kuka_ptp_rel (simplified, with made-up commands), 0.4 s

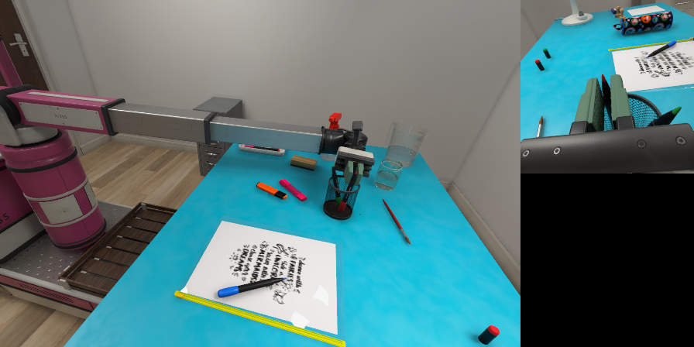R joints -5 89 322 339 -86 -98 -92, 1126 -75 128, -5 -100 -6, -100 5 7, 12. Camera 1009 -644 453, -19 83 -53, 97 24 3

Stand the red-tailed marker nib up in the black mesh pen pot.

PTP_REL {A1 -0.03, A2 -0.14, A3 -0.1, A4 -0.1, A5 -0.01, A6 -0.01, A7 0.17}
GRIP(27.8)
